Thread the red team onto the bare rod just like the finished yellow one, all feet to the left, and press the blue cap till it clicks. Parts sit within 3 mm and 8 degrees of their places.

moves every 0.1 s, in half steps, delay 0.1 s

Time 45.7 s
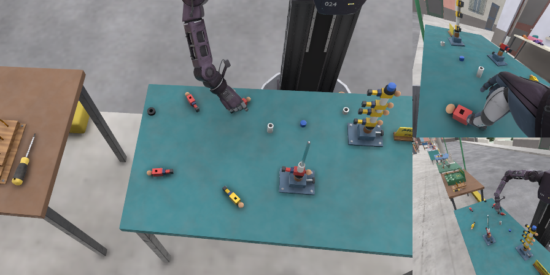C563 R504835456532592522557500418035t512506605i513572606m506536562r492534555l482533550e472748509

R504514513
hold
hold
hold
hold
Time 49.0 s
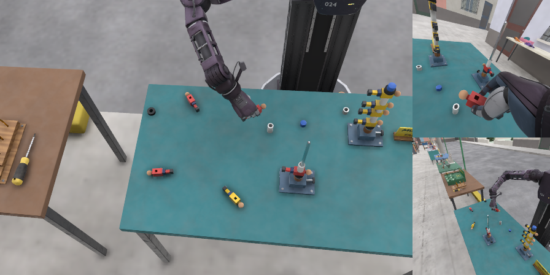C563 R517804426534592519549500413008t513524604i513552606m506537553r491535547l482535543e472746500

R534418416499524499500
R536416415500528500500e515502440
R537420417500532500500
R539420418500536500500
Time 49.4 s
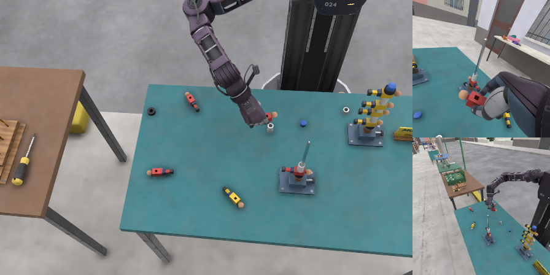C563 R524786408537592513532500405008t513524604i513552606m506537553r491535547l482535543e475748486

R539420418500538500500
R541420418500540500500
R543422417500540500500
R545430422499538501500
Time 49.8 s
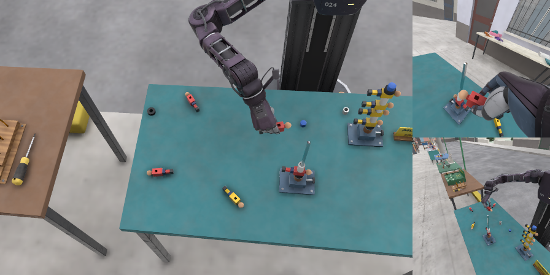C563 R530773394539592505510501401008t513524604i513552606m506537553r491535547l482535543e480748476

R549442430499534501500
R550460448499524501500
R548474466499514501500
R536488486
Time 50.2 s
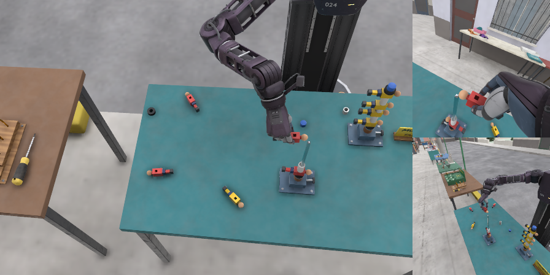C563 R540763380538592496490500400008t513524604i513552606m506537553r491535547l482535543e490745459

hold
hold
hold
hold
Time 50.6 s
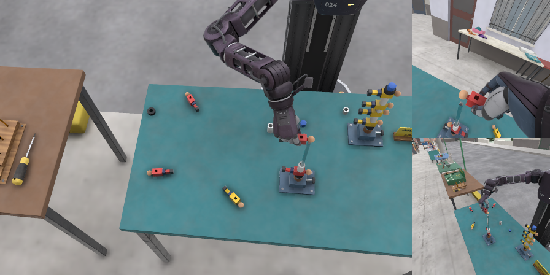C563 R542762380538592496489500401008t513524604i513552606m506537553r491535547l482535543e492745458

hold
hold
hold
R504498504
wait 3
R514498503500502503500e500488497
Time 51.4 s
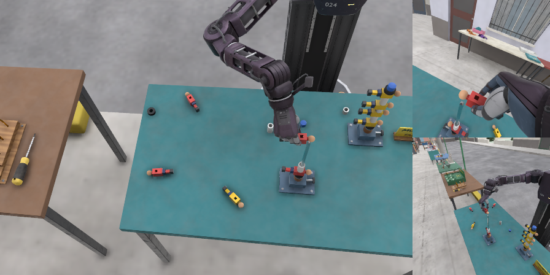C563 R542762380538592496490500401008t513524604i513552606m506537553r491535547l482535543e492745458

R525500504501502504500e502478493
R535500506501502507500e505476490
R534504504500502506500e509480486
R525508504500502506500e506488492
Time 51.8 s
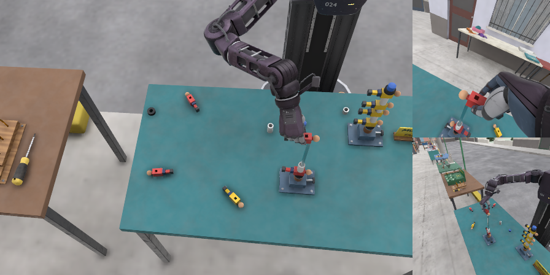C563 R547763381535594496488500401008t513524604i513552606m506537553r491535547l482535543e492742456

R514514503e503492494
R506516503i502487496r500501500
R503516503
R503520503
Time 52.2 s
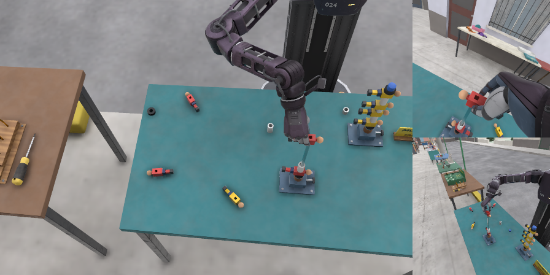C563 R549766381533594496488500401008t513524604i514552606m506537553r491536547l482535543e493741455

R504528502
R503552503
R503572503t502512497
R503598503i501487496
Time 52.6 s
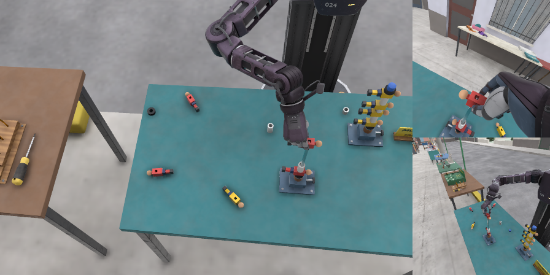C563 R549775381534594496488500401008t513524604i514553606m506537553r491536547l482535543e493745456

R503612503t502511497
R503616503i501488496
R503610503
R503590503t502510497
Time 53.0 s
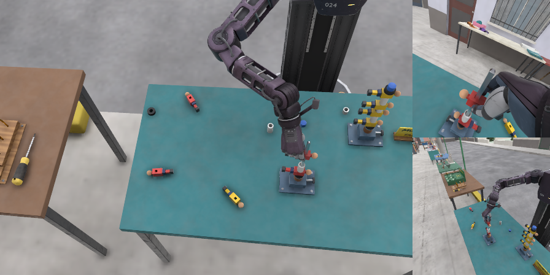C563 R549793381534594496488500401008t513524604i513553606m506537553r491536547l482535543e494753458

R503566503t502511497
R503542503t501512497i502487496
R503524503t501513496i502485495
Rt501514496
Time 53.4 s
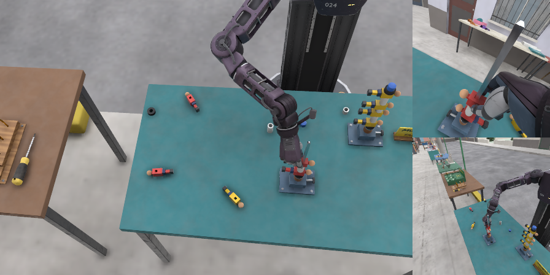C563 R549805381534594496488500401008t513525604i513553606m506537553r491536547l482535543e495759460

hold
R501500501t501513496
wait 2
R501496501t501506498i501493498
R503494503t500501500i500500501
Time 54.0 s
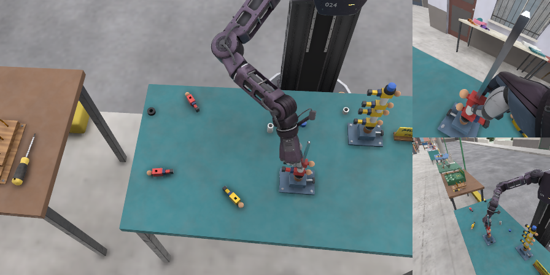C563 R549806381534594496488500401008t513525604i513553606m506537553r491536547l482535543e496760460

Rt500498500i500502500
Rt500496500i500503499
Rt500492500i500508499m500500502r500500501l500500501
Rt500495500i500508499m500499505r500500503l500498504
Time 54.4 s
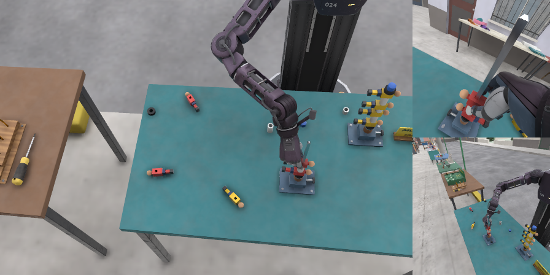C563 R549806381533594496488500401015t513520604i512558606m506537553r491536547l482535543e496760460

Ri500504500m500498506r500499504l500499503
Rm499499506r500498506l501498503
R489492502t500489500i500509500m499500505l501499504
R467482506r500499503
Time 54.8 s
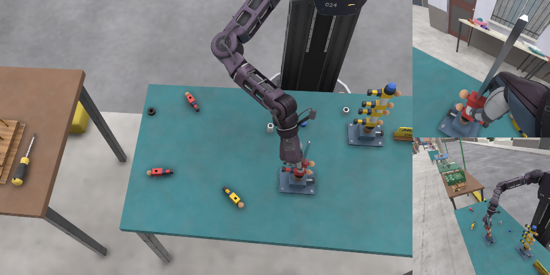C563 R549806381533594496488500401020t513517604i512563606m505536560r492534553l482533547e496760460

R458464522500498500500
R466444548500496500500r500500501
R486454579500494497500
R503490601500490494500l500500501
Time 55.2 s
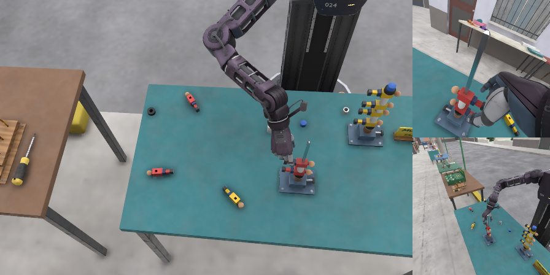C563 R542798386534594496489500401034t513507604i512572605m505536562r492534555l482532549e490756464

R520532610500490492500
R534552610500490492500
R551558602500492494500e488524546
R564560596
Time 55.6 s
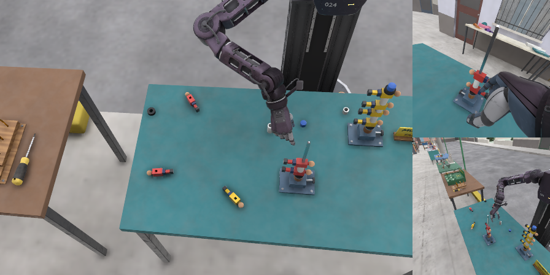C563 R547805409538592498495500400035t513507604i512572605m505536562r492534555l482532550e482758479

R575558586500498497500
R583558581
R589554576
R592554573
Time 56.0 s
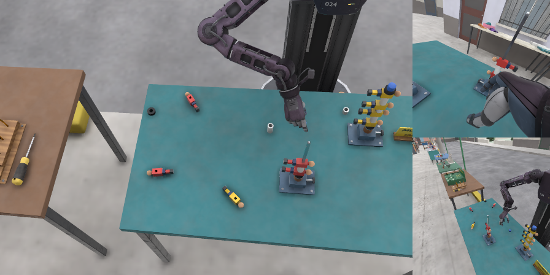C563 R562816425540592498496499400035t513507604i512572605m505536562r492534555l482532550e486769482

R595554570501502499500e558578504
R595554567
R598554565500504500500
R599556563
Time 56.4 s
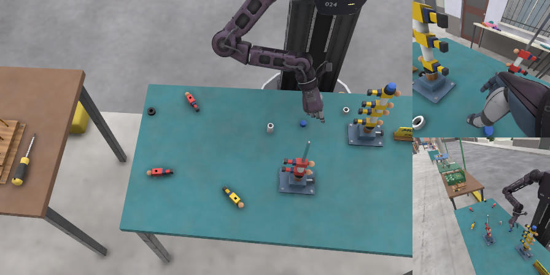C563 R580826437540592498495500400035t513507604i512572605m505536562r492534555l482532550e499785484

R596554556500504503500
R587552547e580556516
R571546535
R550538522500502500500
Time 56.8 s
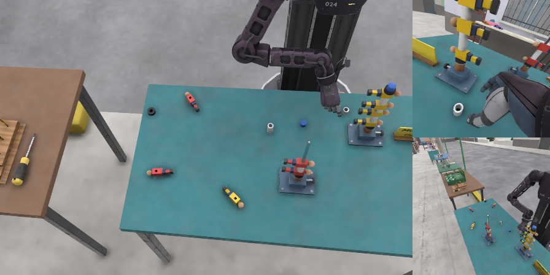C563 R596836447539592497493500400035t513507604i512572605m505536562r492534555l482532550e514796487

R531528512
R514514503
hold
hold
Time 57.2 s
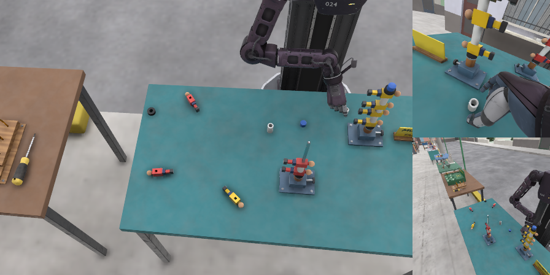C563 R600839448539592497492500400035t513507604i512572605m505536562r492534555l482532550e518799489

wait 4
R501502499
R500502497
hold
hold
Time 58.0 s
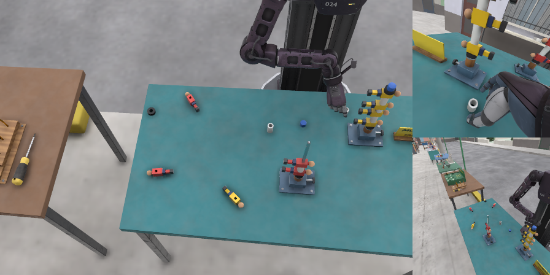C563 R600840448539592497492500400035t513507604i512572605m505536562r492534555l482532550e518799488

hold
R507516499t500506500i500494500
R511530498t500512500i500488500
R511530498t500512500i500488500
R507520499t500511500i501488500
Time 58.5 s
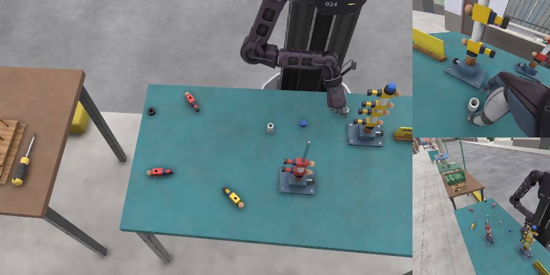C563 R601842448539592497492500400026t513512604i512566605m505536562r492534555l482532550e519799489

Rt500509500
Rt500508500i500494500
Rt500503500i500495500
Rt500499499i500498499
